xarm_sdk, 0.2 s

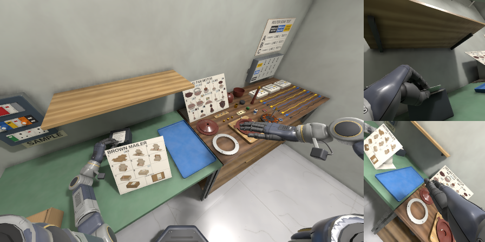R 427 -336 243, 12 12 -99, 70 70 17, 29, tips 55 104 74, 27 143 97, 4 153 101, -18 145 98, -40 121 88. L 552 388 88, 82 -39 -42, -50 -13 -86, 0, tips 15 -40 124, 21 -51 125, 4 -52 126, -12 -53 122, -28 -49 110. Base. Head 0 43. Camera 116 -1 671, 73 0 -68, 0 -100 0
right.set_servo_cartesian([427.3, -335.8, 243.2, 170.1, 0.1, 134.9])
right.set_gripper_position(259)
right.move_thumb(55.4, 104.1, 74.3)
right.move_index(26.6, 143.4, 96.8)
right.move_middle(4.0, 153.3, 101.5)
right.move_ring(-17.8, 145.1, 97.5)
right.move_little(-39.6, 121.1, 87.7)
left.set_servo_cartesian([551.9, 388.4, 88.2, -115.9, -17.6, -106.8])
left.set_gripper_position(0)
left.move_thumb(14.6, -39.7, 124.3)
left.move_index(21.2, -50.8, 125.1)
left.move_middle(4.3, -52.2, 125.6)
left.move_ring(-12.4, -53.3, 121.8)
left.move_little(-27.7, -49.2, 109.7)
base.move(0.0, 0.0, 0.0)
head.move(-0.1, 42.9)

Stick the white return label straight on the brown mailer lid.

right.set_servo_cartesian([426.9, -335.7, 243.4, 170.1, 0.2, 134.9])
right.set_gripper_position(261)
right.move_thumb(55.0, 104.1, 74.2)
right.move_index(26.7, 143.6, 96.6)
right.move_middle(4.0, 153.4, 101.4)
right.move_ring(-17.9, 145.2, 97.3)
right.move_little(-40.0, 122.6, 85.4)
left.set_servo_cartesian([551.0, 388.1, 88.2, -115.8, -17.7, -106.8])
left.move_thumb(16.5, -55.4, 117.9)
left.move_index(20.3, -42.0, 121.3)
left.move_middle(4.2, -45.3, 122.6)
left.move_ring(-11.7, -51.3, 121.1)
left.move_little(-27.6, -48.8, 109.6)
base.move(-0.1, 0.1, 0.0)
